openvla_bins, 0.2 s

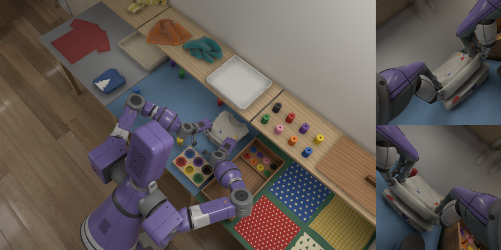R 226 121 1702, 20 22 96, 53 -85 8, 3, tips 15 34 126, 22 53 126, 4 50 127, -13 47 122. L 120 30 1749, 24 26 93, -80 60 4, 3, tips 15 -34 125, 22 -52 126, 4 -52 126, -13 -47 122. Base. Camera 2353, 1 -47 -88

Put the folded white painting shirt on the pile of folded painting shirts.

125 132 127 118 123 131 0 127 117 132 128 137 130 128 136 130 128 135 128 124 130 127 121 119 133 0 127 139 132 129 116 131 127 121 129 128 123 128 128 128 128
